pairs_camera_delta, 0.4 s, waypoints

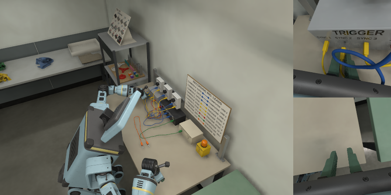R 89 501 1233, 35 62 70, 45 55 -71, 25. L 12 -18 2050, 51 17 84, 42 81 -42, 12. Base. Camera 1310, -4 -78 -63

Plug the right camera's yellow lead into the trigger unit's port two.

L: position x=+18 y=-5 z=+8 rotation rx=+0.6 ry=+1.2 rz=-0.6 grip=-12 | base forward=+0 left=+0 turn_left=+0.0
